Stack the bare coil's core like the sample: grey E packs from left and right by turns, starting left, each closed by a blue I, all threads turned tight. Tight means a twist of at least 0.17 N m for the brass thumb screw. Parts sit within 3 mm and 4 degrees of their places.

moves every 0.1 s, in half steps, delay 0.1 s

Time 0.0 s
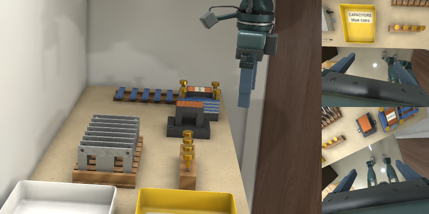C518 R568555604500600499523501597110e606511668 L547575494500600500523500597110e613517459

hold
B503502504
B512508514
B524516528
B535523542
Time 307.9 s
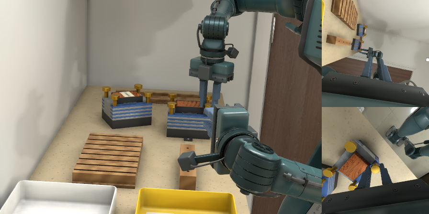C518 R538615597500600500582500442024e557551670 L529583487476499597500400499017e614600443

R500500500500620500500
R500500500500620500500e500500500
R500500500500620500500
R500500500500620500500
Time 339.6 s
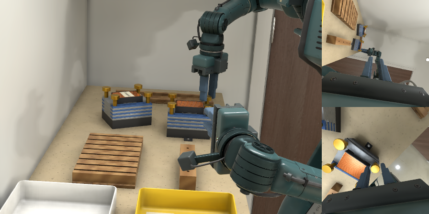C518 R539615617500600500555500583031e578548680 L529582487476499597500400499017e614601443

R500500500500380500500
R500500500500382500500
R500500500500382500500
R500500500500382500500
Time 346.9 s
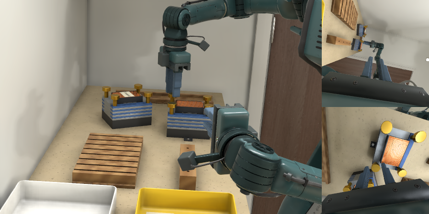C518 R514614618500600500553500415034e564554674 L529583487476499597500400499017e614600443

R500506500500526500500
R500502500500588500500e497496498
R500500500500616500500
R500500500500620500500
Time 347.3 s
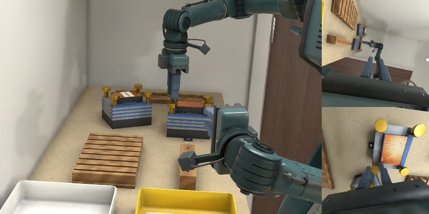C518 R514615618500600500520500402024e564554674 L529583487476499597500400499017e614600443

R500500500500620500500
R499500502500622500500
R499500502500622500500
R499500502500620500500
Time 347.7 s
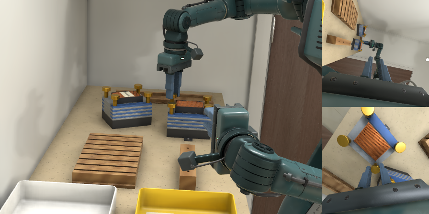C518 R514615618500600500436500423024e564554674 L529582487476499597500400499017e614600443

R499500502500622500500
R501500503500622500500e500498500
R501500503501620498500
R501500503501620498500
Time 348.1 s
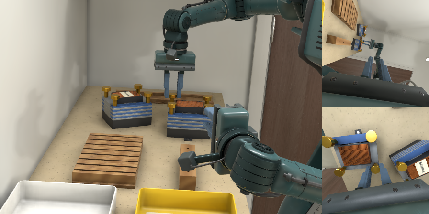C518 R513615618500600500401500512024e564555674 L529583487476499597500400499017e614601443

R501500503501620498500
R501500503501622498500
R501500503501622498500
R502500501500622500500e500498500
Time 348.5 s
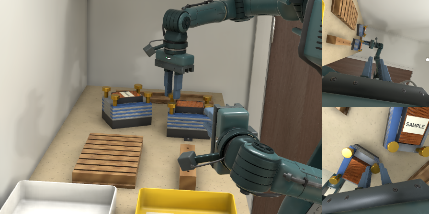C518 R513615618500600500438500579024e564556673 L529582487476499597500400499017e614601443

R503500502500620500500
R503500502500622500500
R502500501501620498500
R502500501499620497500
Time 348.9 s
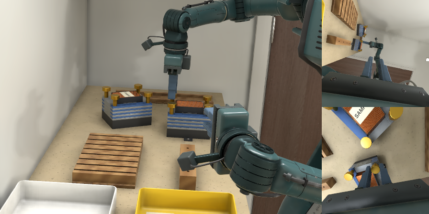C518 R513615618499600500522500598024e564556673 L529583487476499597500400499017e614600443

R502500501498622499500
R503500499500622500500
R503500499500622500500e500498500
R503500499500620500500
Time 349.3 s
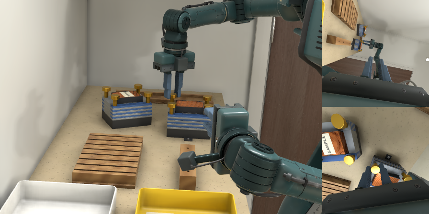C518 R513615618500600500590500544024e564558673 L529583487476499597500400499017e614600443

R503500499500620500500 L500500500
R501500498500612500500
R501500498500572500500
hold
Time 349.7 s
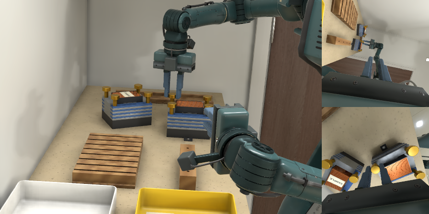C518 R514615618500600500593500463024e565558673 L529583487476499597500400499017e614600443

hold
R500500500500500500500
R500500500500492500510
R500500500500450500507
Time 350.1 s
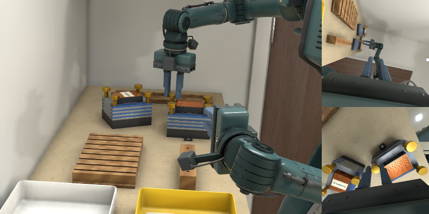C518 R514615618500600500591500459024e565558673 L529582487476499597500400499017e614600443

R500500500500406500500
R500500500500386500500
R500500500500380500500e499490502
R500498500500378500500
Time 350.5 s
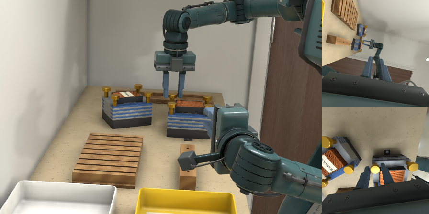C518 R514615618500600500597500526031e565558673 L529582487476499597500400499017e614600443

R500498500500378500500
R500500500500378500500
R500502500500380500500
R500500500500380500500
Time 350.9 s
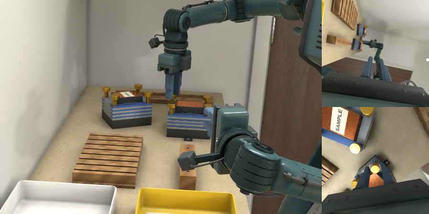C518 R514615618500600500540500592031e564557673 L529583487476499597500400499017e614600443

R500500500500380500500
R500500500500378500500
R502500501500380500500e499490502
R502500501500378500500
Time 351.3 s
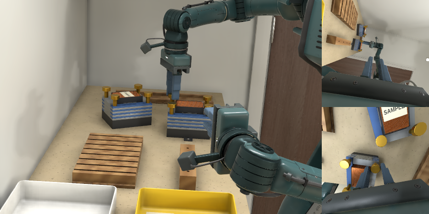C518 R514615618500600500454500589031e564556673 L529583487476499597500400499017e614600443

R500500500500380500500
R498500499500380500500
R498500499500378500500
R500500500502378501500
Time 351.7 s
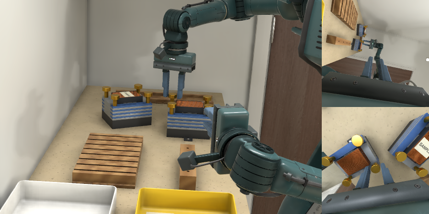C518 R514615618500600500402500520031e564555674 L529582487476499597500400499017e614600443

R500500500502380501500
R500500500500380500500
R500500500500380500500
R500500500500382500500e499490502
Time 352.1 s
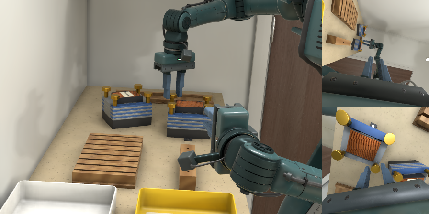C518 R514615618500600500423500436031e564555673 L529582487476499597500400499017e614600443

R500500500500380500500
R499500502500380500500
R500500500500378500500
R500500500500380500500
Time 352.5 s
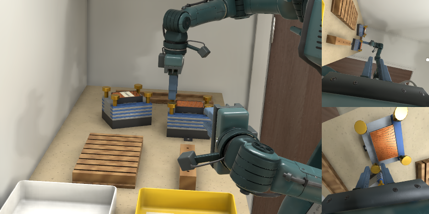C518 R514615618500600500501500400031e564554674 L529582487476499597500400499017e614600443

R500500500500396500485
R500500500500478500500
R500500500500568500500
R500500500500610500500
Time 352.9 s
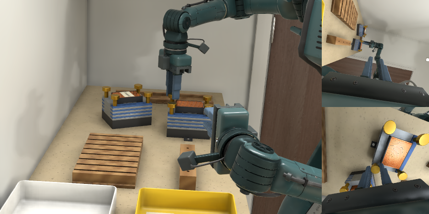C518 R514615618500600500540500408024e564554674 L529582487476499597500400499017e614600443

R500500500500618500500
R500500500500622500500e498498499
R500500500500622500500
R499500502500622500500
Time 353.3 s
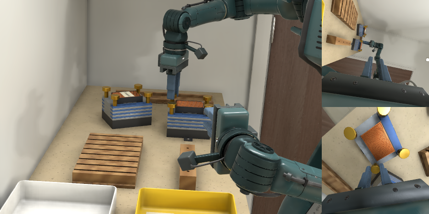C518 R514615618500600500455500411024e564555673 L529582487476499597500400499017e614600443

R501500503500620500500
R501500503500620500500
R501500503500620500500
R501500503500622500500e500498500
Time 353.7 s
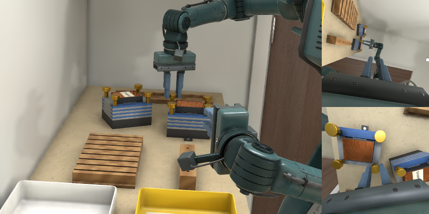C518 R514615618500600500402500478024e564555673 L529583487476499597500400499017e614600443

R501500503500622500500
R501500503500622500500
R501500503501622498500
R502500501501620498500
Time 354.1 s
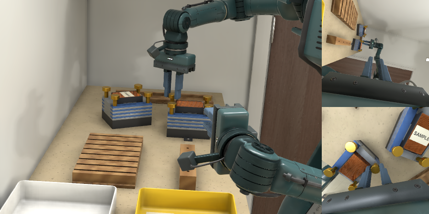C518 R513615618500600499422500563024e564555674 L529583487476499597500400499017e614601443

R502500501501620498500
R503500502500622500500
R503500502500624500500e500496500
R502500501501622498500
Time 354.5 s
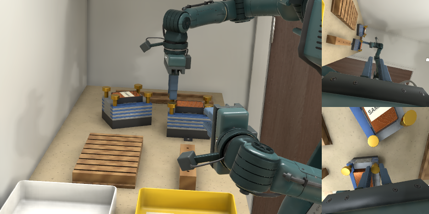C518 R513615618499600500500500600024e564557673 L528583487476499597500400499017e614601443

R502500501499620497500
R502500501500622500500
R502500501500620500500
R503500499500620500500
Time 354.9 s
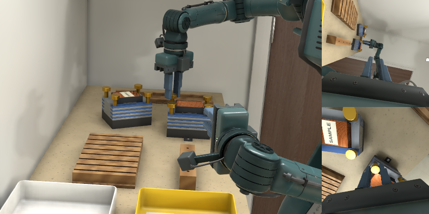C518 R513615618500600500578500563024e564557673 L529583487476499597500400499017e614601443

R503500499500622500500
R503500499500620500500e500498500
R502500501500612500500
R500500500500570500500
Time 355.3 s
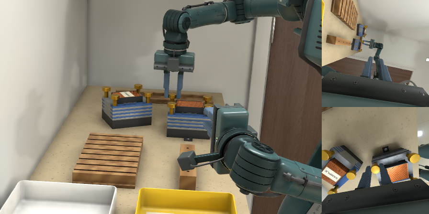C518 R514615618500600500598500479024e565558673 L529582487476499597500400499017e614600443

R500500500500528500500
hold
hold
R500500500500450500510
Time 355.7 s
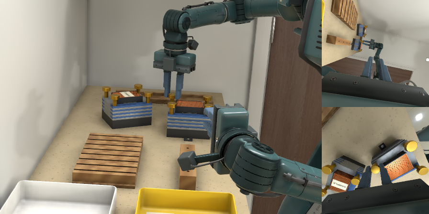C518 R514615618500600500591500458024e565558673 L529583487476499597500400499017e614600443

R500500500500400500507
R500500500500378500500
R500500500500378500500
R500500500500380500500
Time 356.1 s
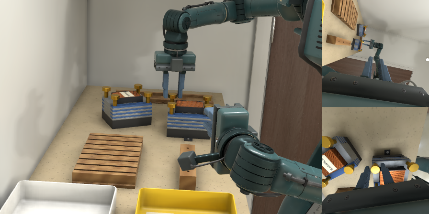C518 R514615618500600500597500526031e565558673 L529582487476499597500400499017e614600443

R500500500500378500500
R500500500500378500500e497490501
R500500500500378500500
R500498500500378500500
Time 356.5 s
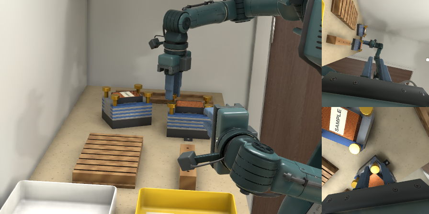C518 R514615618500600500541500591031e564557673 L529583487476499597500400499017e614600443

R503500499500378500500
R502500501500380500500
R500500500500380500500
R500500500500378500500
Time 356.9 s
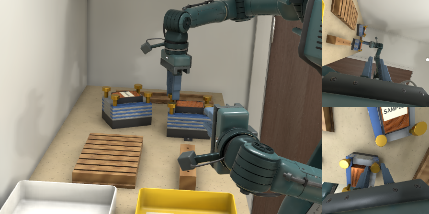C518 R514615618500600500454500589031e565556674 L529582487476499597500400499017e614601443

R500500500500378500500
R500500500502378501500
R500500500502380501500e497490501
R500500500500378500500
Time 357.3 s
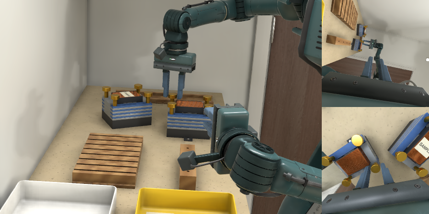C518 R514615618500600500402500520031e564556674 L529582487476499597500400499017e614600443

R498500499500380500500
R500500500500380500500
R500500500500380500500
R500500500500380500500
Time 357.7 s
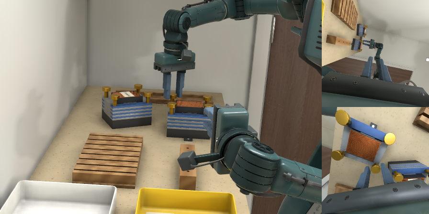C518 R514615618500600500424500436031e564555674 L529582487476499597500400499017e614600443

R500500500500380500500
R500500500500380500500
R500500500500380500500
R500500500500380500500e499490502
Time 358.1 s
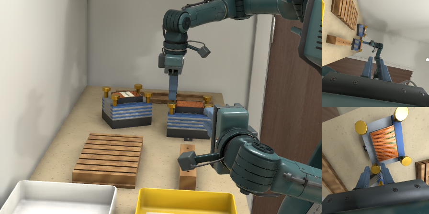C518 R514615618500600500513500401031e564555674 L529582487476499597500400499017e614601443

R500500500500396500485
R499498502500476500500
R500500500500566500500
R500500500500612500500
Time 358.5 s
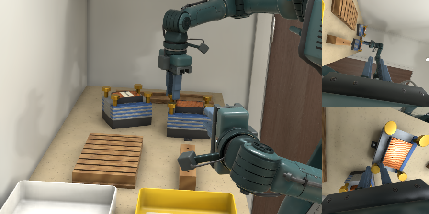C518 R514615618500600500541500409024e564553674 L529582487476499597500400499017e614600443

R500500500500620500500
R500500500500620500500
R499500502500622500500
R499500502500622500500
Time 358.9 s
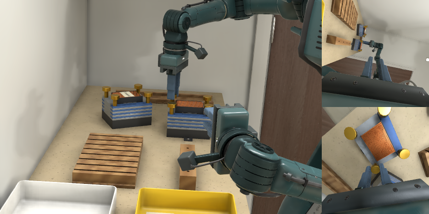C518 R514615618500600500456500410024e564555673 L529582487476499597500400499017e614600443

R499500502500620500500
R501500503502620501500e498496499
R501500503502622501500
R501500503500622500500
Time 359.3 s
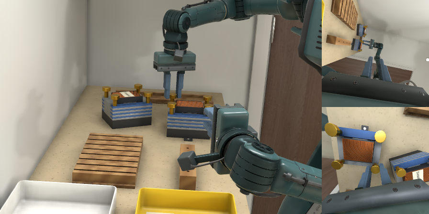C518 R514615618500600500401500489024e564555673 L529583487476499597500400499017e614600443

R501500503500622500500
R501500503500620500500
R502500504501620498500
R503500502501622498500
